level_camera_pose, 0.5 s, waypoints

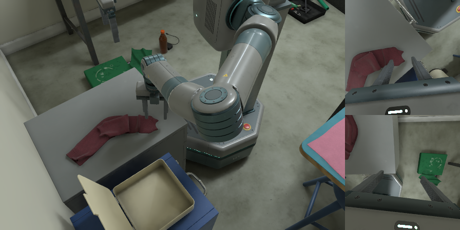R -276 703 971, 0 100 0, -45 0 89, 128. L -79 843 620, -5 100 0, 100 5 -2, 61. Base. Camera 893, -1 81 59, 100 2 0
R431676493500600500455500589128 L480711405495600500600505498061 B500500500

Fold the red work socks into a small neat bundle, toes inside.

L478725405496600500600504498046
